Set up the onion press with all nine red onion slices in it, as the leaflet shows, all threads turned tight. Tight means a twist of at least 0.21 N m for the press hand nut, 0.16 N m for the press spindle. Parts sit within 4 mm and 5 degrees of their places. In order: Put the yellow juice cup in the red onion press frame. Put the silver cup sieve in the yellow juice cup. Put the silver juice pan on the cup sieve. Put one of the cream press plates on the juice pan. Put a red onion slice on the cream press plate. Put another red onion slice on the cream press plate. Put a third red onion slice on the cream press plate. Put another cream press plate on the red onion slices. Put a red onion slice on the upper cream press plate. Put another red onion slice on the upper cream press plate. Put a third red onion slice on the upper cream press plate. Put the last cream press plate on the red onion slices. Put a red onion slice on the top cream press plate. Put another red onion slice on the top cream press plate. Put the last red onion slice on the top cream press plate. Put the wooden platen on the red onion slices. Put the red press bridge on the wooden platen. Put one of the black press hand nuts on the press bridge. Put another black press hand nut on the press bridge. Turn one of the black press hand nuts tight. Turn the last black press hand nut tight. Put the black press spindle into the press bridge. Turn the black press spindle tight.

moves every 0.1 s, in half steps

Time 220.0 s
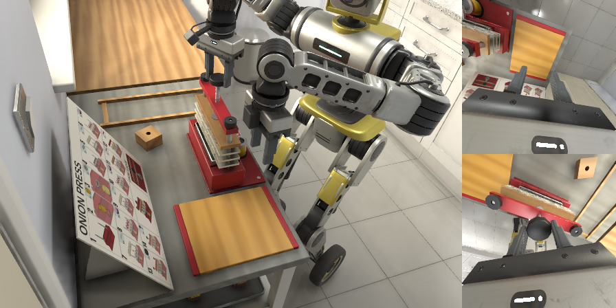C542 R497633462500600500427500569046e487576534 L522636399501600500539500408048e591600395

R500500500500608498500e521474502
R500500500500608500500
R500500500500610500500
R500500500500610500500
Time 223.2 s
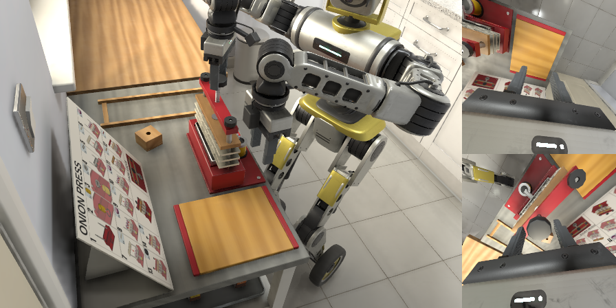C542 R497633462500600500482500402057e479591531 L522636399501600500539500408048e591600395

R500500500500392500500e495516495
R500500500500392500500
R500500500500392500500
R500500500500390500500e495514495
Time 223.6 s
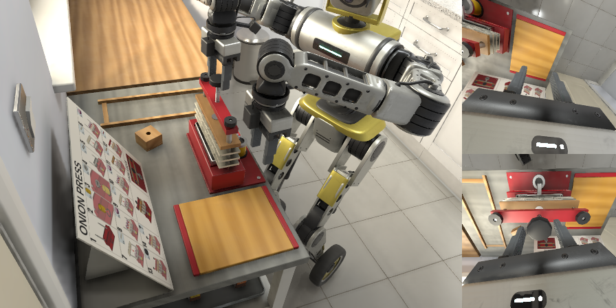C542 R497633462500600500560500420057e477595530 L522636399501600500539500408048e591600395

R500500500500390500500
R500500500500400500500
R500502500500438500500
hold
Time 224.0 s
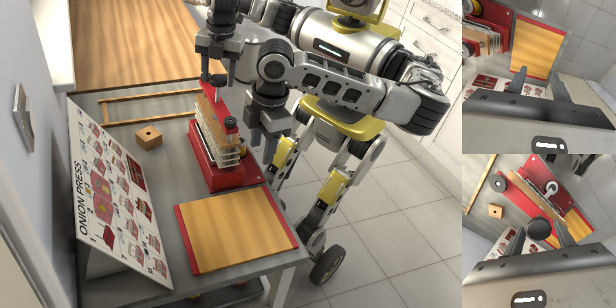C542 R497633462500600500597500477057e476598529 L521636399501600500539500408048e591600395

R500500500
R500500500500500500500
hold
R500500500500508500484
R500500500500546500500
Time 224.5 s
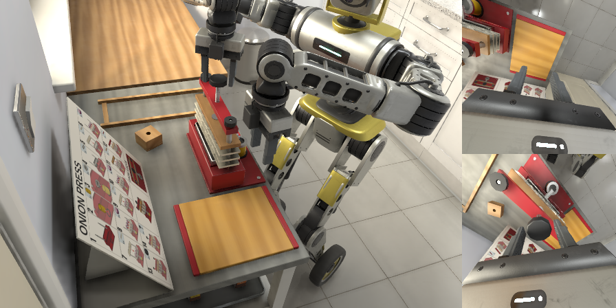C542 R497633462500600500597500476047e476598529 L522636399501600500539500408048e591600395

R500500500500588500500e505482505
R500500500500606500500
R500500500500608500500
R500500500500608500500e507480505
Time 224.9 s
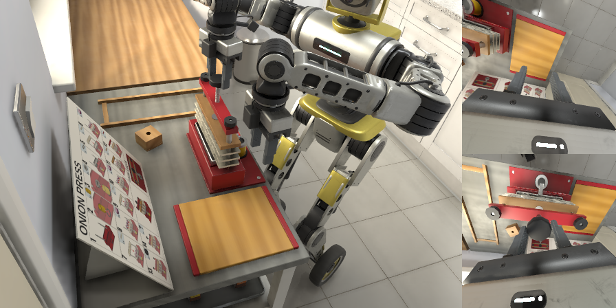C542 R497634462500600500555500417046e477595530 L522636399501600500539500408048e591600395

R500500500500608500500
R500500500500608500500
R500500500500608500500
R500500500500610500500e509478506
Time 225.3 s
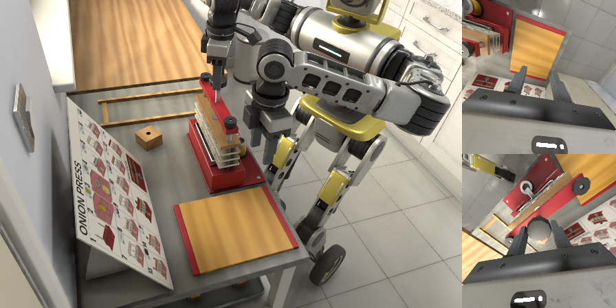C542 R497634462500600500476500403046e478591531 L522636399501600500539500408048e591600395

R500500500500610500500
R500500502500608500500
R500500502500608500500e509480504
R500500502500608500500
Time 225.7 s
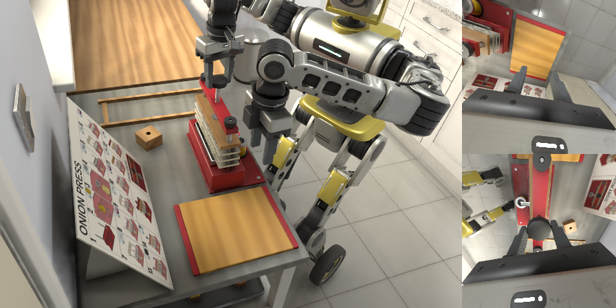C542 R497634462500600500412500452046e481586532 L521636399501600500539500408048e591600395

R500500502500608500500
R500500502500608500500e513476504
R500500502500610500500
R500500502500610498500
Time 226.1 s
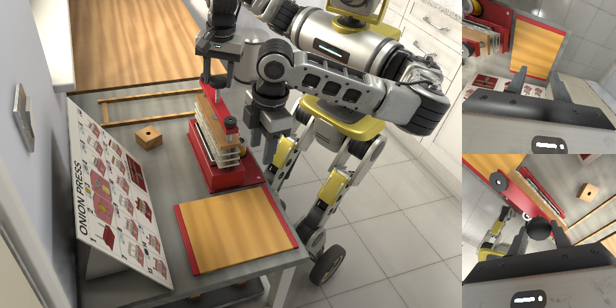C542 R497635462500600500403500523046e483582533 L521636399501600500539500408048e591600395

R500500502500608498500e515476503
R502500502500608498500
R502500502500608498500
R502500502500608498500
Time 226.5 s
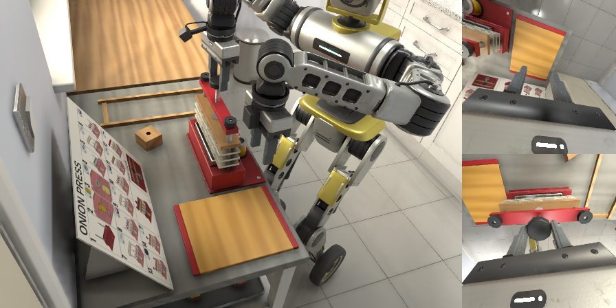C542 R497635462500600500461500592046e486577533 L521636399501600500539500408048e591600395

R502500500500608500500e521474502
R502500500500608500500
R502500500500608500500
R502500500500608500500
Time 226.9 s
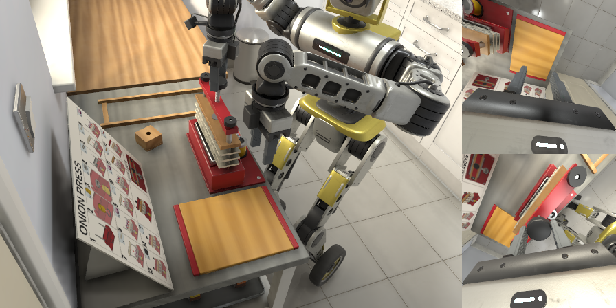C542 R497635462500600500541500591046e491571533 L521636399501600500539500408048e591600395

R502500500500602500500e526470499
R500500500500562500500
R500500500500520500500
hold
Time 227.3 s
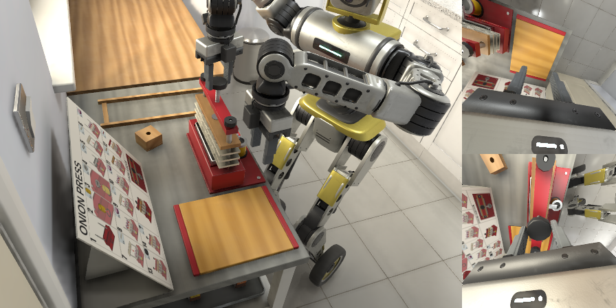C542 R497635462500600500579500561046e494567533 L522636399501600500539500408048e591600395

hold
R502500500500454500511
R502500500500408500500
R500500500500392500500
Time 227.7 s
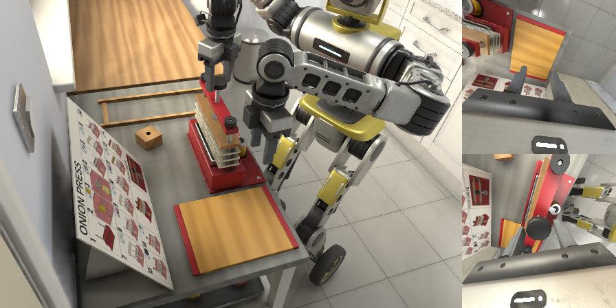C542 R497635462500600500554500584057e492570533 L522636399501600500539500408048e591600395

R498500500500390500500
R500500500500390500500e480524502
R500500500500392500500
R500500500500392500500
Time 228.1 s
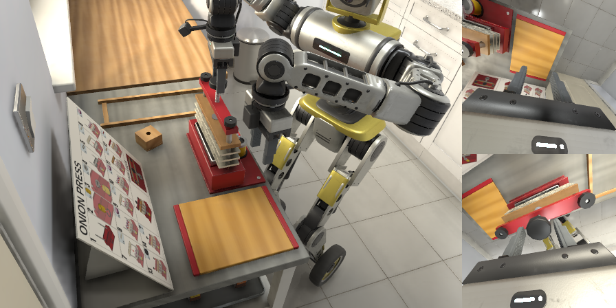C542 R497635462500600500474500596057e487576533 L522636399501600500539500408048e591600395

R500500500500392500500
R500500500500390500500e487520498
R500500500500390500500
R500500500500392500500
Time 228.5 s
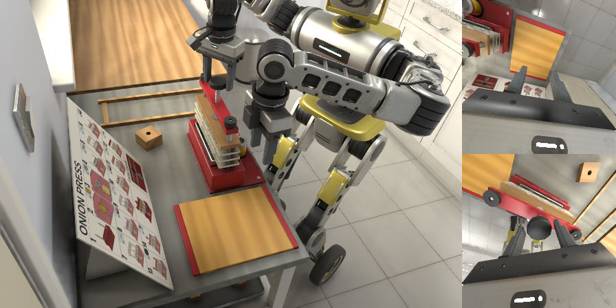C542 R497635462500600500411500545057e483581533 L522636399501600500539500408048e591600395

R498500500500392500500
R500500500500392500500e489518498
R500500500500390500500
R500500500500390500500
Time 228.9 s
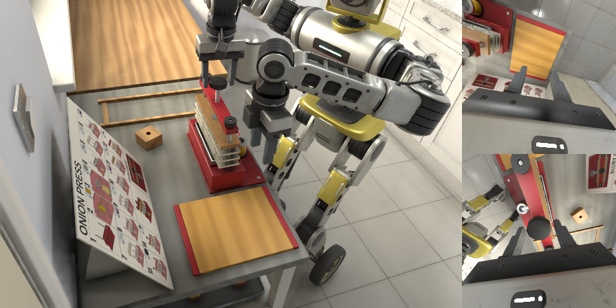C542 R497635462500600500407500464057e480586532 L522636399501600500539500408048e591600395

R500502500500392500500e493518495
R500502500500392500500
R500500500500390500500
R500500500502390500500
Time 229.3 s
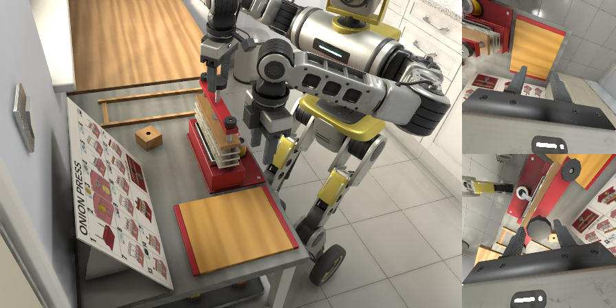C542 R497635462500600500464500407057e479591531 L522636399501600500539500408048e591600395

R500500500502392500500e495512495
R500500500500392500500
R500500500500392500500
R500500500500390500500
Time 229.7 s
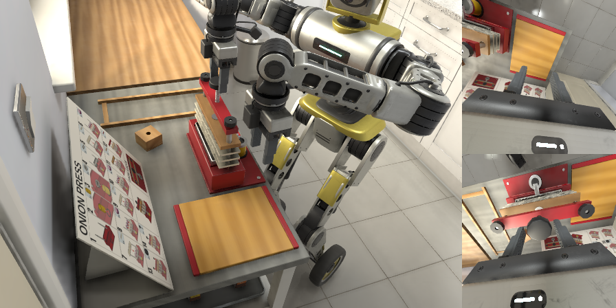C542 R497635462500600500545500411057e477595530 L522636399501600500539500408048e591600395

R500500500500390500500e495514497
R500500500500392500500
R500500500500400500500
R500500500500436500500
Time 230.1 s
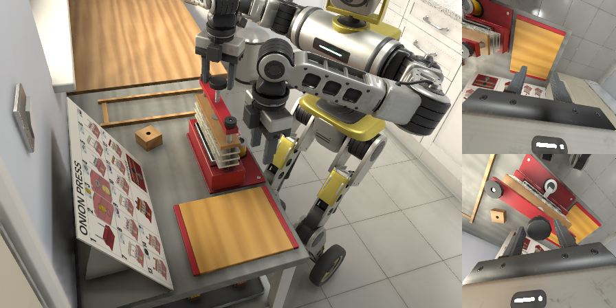C542 R497635462500600500596500471057e476598529 L522636399501600500539500408048e591600395

hold
hold
hold
R500500500500546500484e504488501
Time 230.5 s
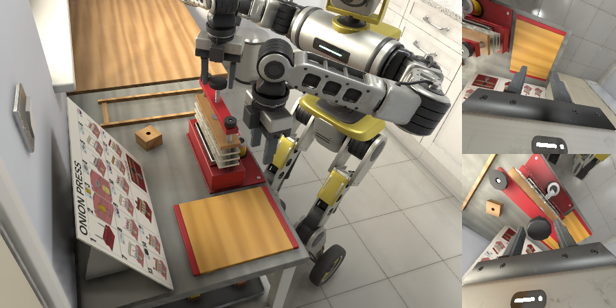C542 R497635462500600500598500481057e476599529 L522636399501600500539500408048e591600395

R500502500500592500500
R500502500500608500500
R500502500500610500500e505482505
R500502500500610500500
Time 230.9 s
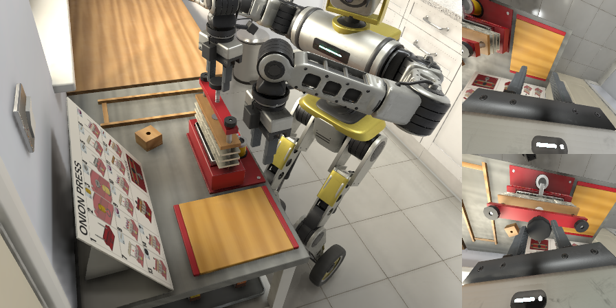C542 R497635462499600500558500418046e477595530 L522636399501600500539500408048e591600395

R500502500500610500500
R500502500500610500500e507482505
R500502500500608500500
R500502500500608500500
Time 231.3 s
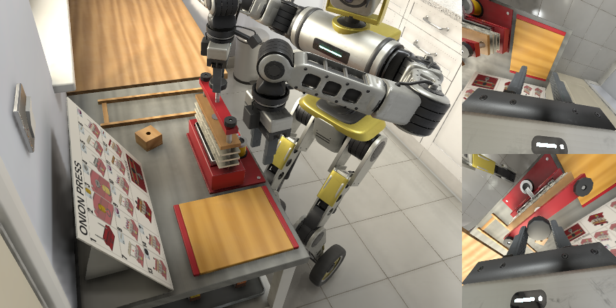C542 R497636462500600500478500402046e478591531 L522636399501600500539500408048e591600395

R500502500500610500500e507480507
R500502502500610500500
R500502502500608500500
R500502502500608500500e509480506
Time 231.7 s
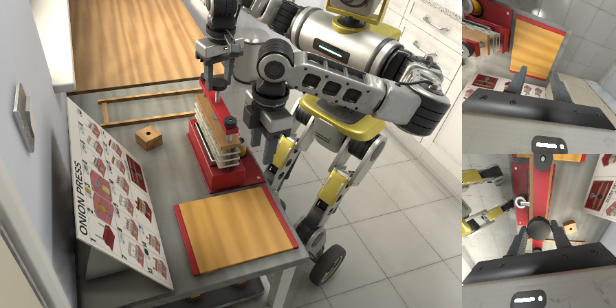C542 R497636462500600501413500451046e480588532 L522636399501600500539500408048e591600395

R500502502500610500500
R500502502500610500500
R500502502500608500500
R500502502500608500500e513476504
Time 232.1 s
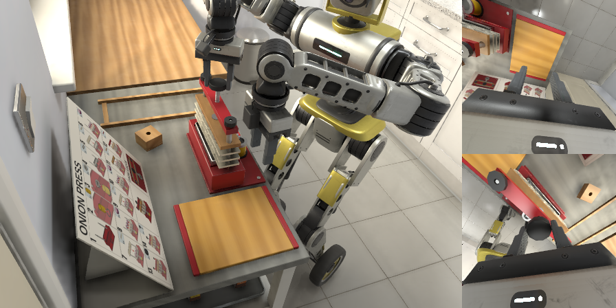C542 R497636462500600500405500532046e482584533 L522636399501600500539500408048e591600395

R500502502500610500500
R500502502500610500500
R500502500500608500500e516474501
R502502500500608500500
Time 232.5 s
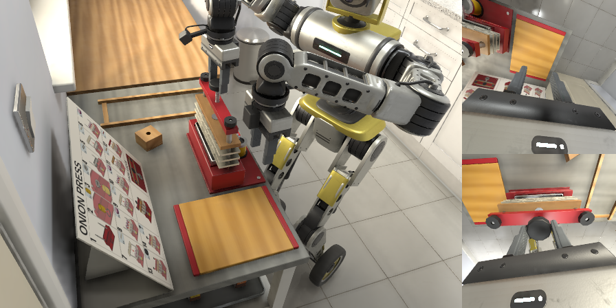C542 R497637462500600500460500592046e485578533 L521636399501600500539500408048e591600395

R502502500500608500500
R500502500500608498500
R500502500500610498500e525472501
R500502500500610500500
